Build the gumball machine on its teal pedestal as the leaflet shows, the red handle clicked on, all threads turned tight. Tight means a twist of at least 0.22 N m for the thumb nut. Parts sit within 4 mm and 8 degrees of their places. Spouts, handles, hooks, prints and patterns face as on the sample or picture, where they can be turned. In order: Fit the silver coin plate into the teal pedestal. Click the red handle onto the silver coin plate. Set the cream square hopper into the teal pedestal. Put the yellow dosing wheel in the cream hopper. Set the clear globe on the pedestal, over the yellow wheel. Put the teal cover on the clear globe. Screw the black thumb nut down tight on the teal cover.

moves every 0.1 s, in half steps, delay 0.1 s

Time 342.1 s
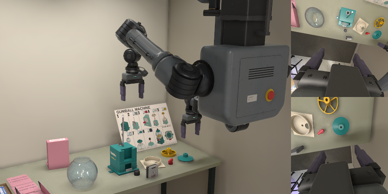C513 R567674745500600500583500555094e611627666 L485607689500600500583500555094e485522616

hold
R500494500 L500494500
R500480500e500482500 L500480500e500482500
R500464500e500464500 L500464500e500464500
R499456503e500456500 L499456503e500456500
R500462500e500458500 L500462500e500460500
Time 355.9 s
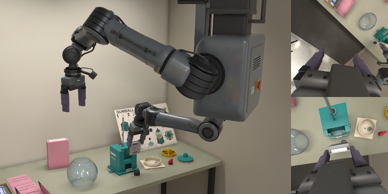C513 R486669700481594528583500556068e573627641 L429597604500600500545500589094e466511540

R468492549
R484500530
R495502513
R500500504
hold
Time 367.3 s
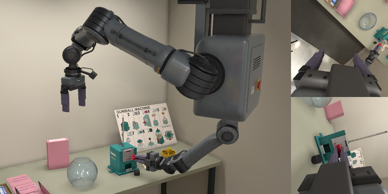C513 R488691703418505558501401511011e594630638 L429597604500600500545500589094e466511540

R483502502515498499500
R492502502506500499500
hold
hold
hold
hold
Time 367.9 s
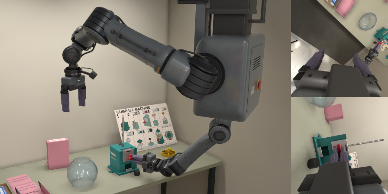C513 R485691703418500557500400500011e585630639 L429597604500600500545500589094e466511540

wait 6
R499500503
R498498505501498497500
R495498507
R495500509501500497500
R493500508
R493500508502500499500
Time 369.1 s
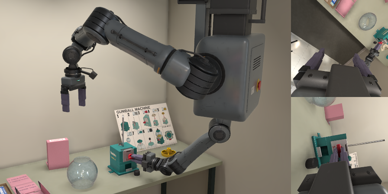C513 R484691704417501556498400500011e585629640 L429597604500600500545500589094e466511540

R494500510
R494500510
R494498510
R495498509
R495496509
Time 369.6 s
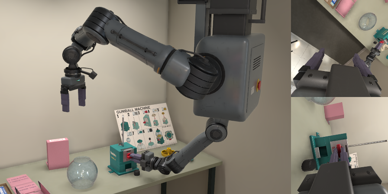C513 R482691707417501556498400499011e582629641 L429597604500600500545500589094e466511540

R493494512
R490492516
R488490521
R487488524
R485486528
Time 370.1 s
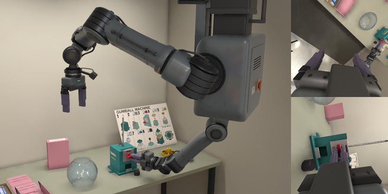C513 R482691707417501556498400499011e582629642 L429597603500600500545500589094e466511540

R482484531
R481482534
R478478537
R476476541
R474474546
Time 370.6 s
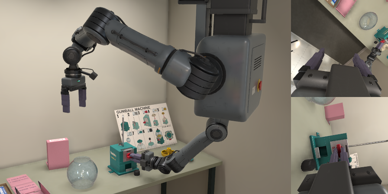C513 R482691707417502555497400500011e582628643 L429597603500600500545500589094e466511540

R471472550
R468470554
R491492513503502501500
hold
hold
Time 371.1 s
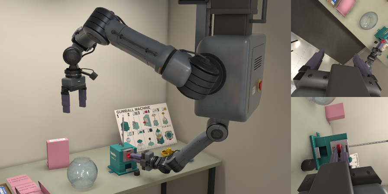C513 R482691707417502556497400500011e583629643 L429597603500600500545500589094e466512540

hold
hold
hold
R495494509501502502500
R498494505
R499496503
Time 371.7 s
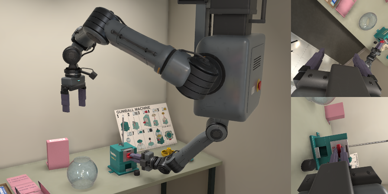C513 R482691707417502556497400500011e582629642 L429597604500600500545500589094e466512540

hold
hold
R497496499503500501512
R497496495
R497496495
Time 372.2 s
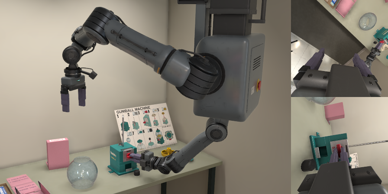C513 R482691707417502556497400499011e582629642 L429597604500600500545500589094e466511540

hold
R501498502
R508500503
R521502497501500497500
R533502490503500492500
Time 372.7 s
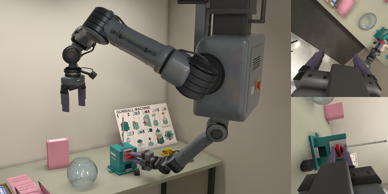C513 R483690707417501556498400499023e583629642 L429596604500600500545500589094e466511540

R549502491506500481500
R559502498509500469500
R563504511513498458500
R562506525516496447500
R555506540518494442500
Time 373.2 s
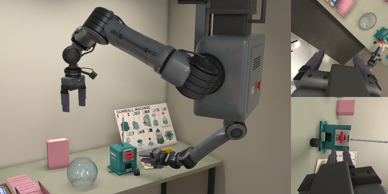C513 R498691707420520557470405491023e604628645 L429597604500600500545500589094e466511540

R551506549517490440500
R547508555515486441500
R546510557514484442500
R544510558513482440500
R540512558511480441500
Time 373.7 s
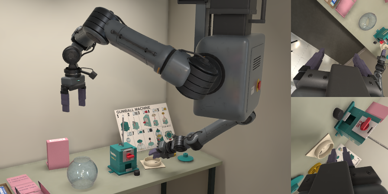C513 R512694720435554553426439472023e618616664 L429597604500600500545500589094e466511540

R536514560507478443500
R536518560506476444500
R532520560505474446500
R527526554502474450500
R517524543499480462500
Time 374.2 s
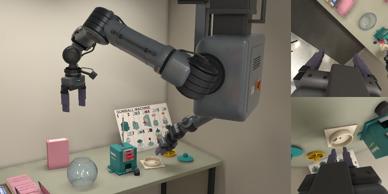C513 R522698737460579546415485450023e613604680 L429597604500600500545500589094e466511540

R508522530498486474500
R505516515499492485500
R501508506501498493500
hold
R500500500500500500500
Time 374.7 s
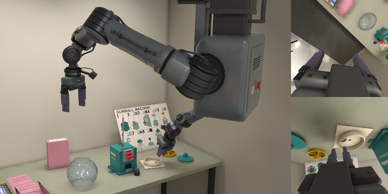C513 R524703743471586542418500443023e603603683 L429597604500600500545500589094e466511540

hold
R500500500
hold
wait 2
R499504503
R497510504497500499500
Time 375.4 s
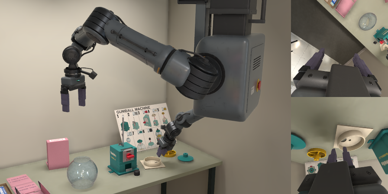C513 R524703743471586542418500443023e603603683 L429597604500600500545500589094e466511540

R494520510497498499500
R492532515
R490536516
R489534514499500498500
R492522511
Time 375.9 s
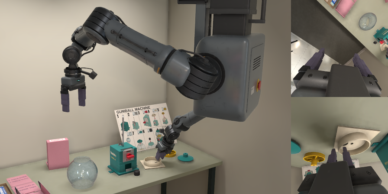C513 R522710746471587540419500442023e595606682 L429597604500600500545500589094e466511540

R496510506
R501506502
hold
hold
hold
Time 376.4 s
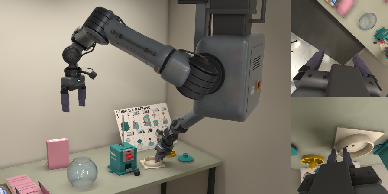C513 R521713747471587540419500442023e589607681 L429597604500600500545500589094e466511540

R501500502500500500477
hold
hold
R500502500
hold
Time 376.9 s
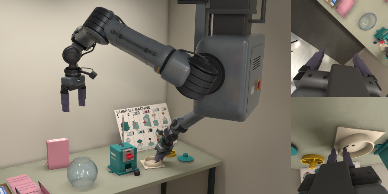C513 R521713747471587540419500442020e589607681 L429597604500600500545500589094e466511540

hold
hold
hold
R500496500
R501492497
R505480497500498500500
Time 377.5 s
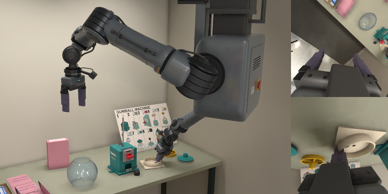C513 R521713747471587540419500442006e589607681 L429597604500600500545500589094e466511540

R513466494500496500500
R529450486497490499500e573476517
R544440476497486499500e589464523
R560434468496482497500
R570434461496478497500
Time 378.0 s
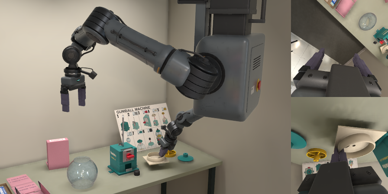C513 R527702744470588538423501437006e605601685 L429596604500600500545500589094e466511540

R577438457496476497500
R582444453496476497500
R583448452496476497500
R585448451497476499500
R584450449497476499500
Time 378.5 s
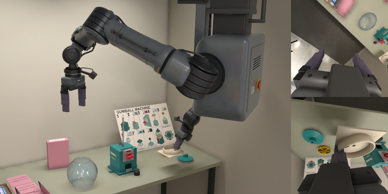C513 R548686731465589529438501421006e628575693 L429597604500600500545500589094e466511540

R583454448497476499500
R580458449497478499500
R576460456497480499500
R560468468497486499500
R543478479498490501500
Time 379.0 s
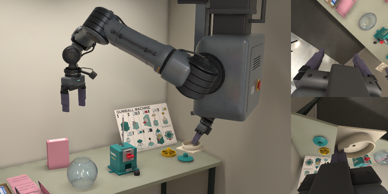C513 R570674717461590519456500410006e618538701 L429597604500600500545500589094e466511540

R522488487
R510494493500498500500
hold
hold
hold
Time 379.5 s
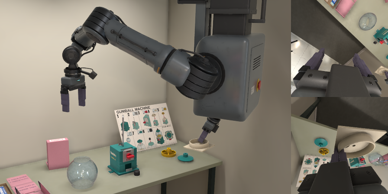C513 R577670713460590517461500408006e615532701 L429597604500600500545500589094e466511540

B500500506
B501499516
B502498527
B504497538
B505496548
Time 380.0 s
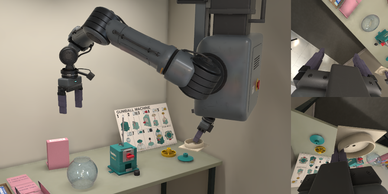C513 R567670714459590515466500406006e609533704 L426597596500600500540500592094e466511535

B505496556
B505495563
B506495569
B507495573
B507495576
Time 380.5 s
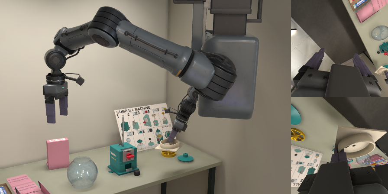C513 R530670712457590505489500401006e575533711 L420597564500600500517500599094e473511516

B507494577
B507494576
B507495574
B506495570
B506495564
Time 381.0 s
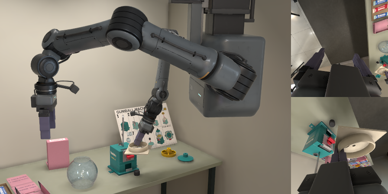C513 R485670697458590492518500402006e529533709 L423596523500600500488500599094e488511493

B505496557
B504496548
B503497539
B503498529
B502499518
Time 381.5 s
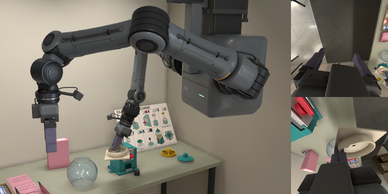C513 R460670681460590484537500407006e498532700 L432597499500600500469500595094e502511480

hold
hold
hold
hold
hold
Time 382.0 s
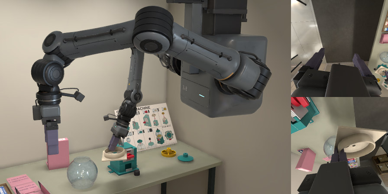C513 R458670678460590483539500408006e493532698 L433597496500600500467500595094e505511478

hold
R500496500
R498488501500498500500
R497472504500496500500
R494452505498492501500
R488428512497486499500
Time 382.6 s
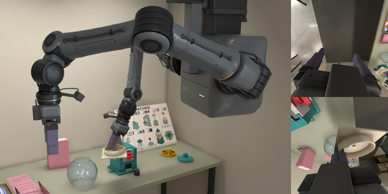C513 R457666679461590483541500409006e492529696 L433597496500600500467500594094e505511478

R482412522497482499500
R478406533498480501500
R479406544498480501500
R482412558498480501500e505446469
R484422571497480504500e507466483
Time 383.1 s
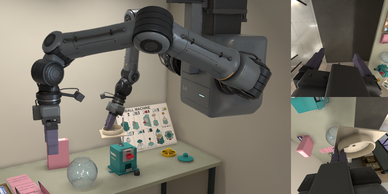C513 R452642688464590474556499417006e489509686 L433597496500600500467500594094e505511478

R491434580497480504500e514486502
R497444589497478504500
R507460595496478502500
R515476598497480504500
R525494590497482504500
